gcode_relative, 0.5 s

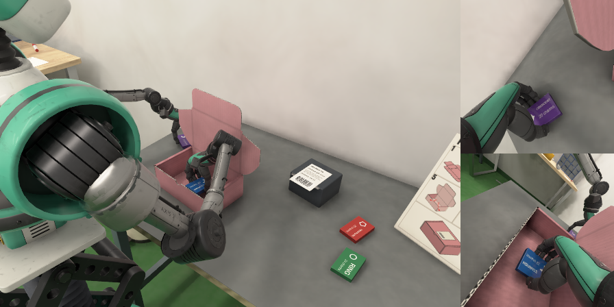R 442 10 810, -1 1 -100, 1 100 1, 50, tips 15 15 125, 21 80 125, 5 80 125, -13 78 122, -28 76 109. L 606 263 795, 2 -1 -100, -90 43 -2, 50, tips 15 -13 124, 21 -78 125, 4 -77 125, -12 -77 122, -28 -74 109. Base. Camera -119 -643 1510, 61 56 -56, 68 -73 0

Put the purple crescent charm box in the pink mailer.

T1 G91 G1 X0.4 Y1.0 Z-6.7 A0.4 B-0.3 C0.1 S35.2
T2 G91 G1 X0.0 Y0.0 Z0.0 A0.0 B0.0 C0.0 S34.9
T2 M100 (thumb) -1.8 -0.3 0.1
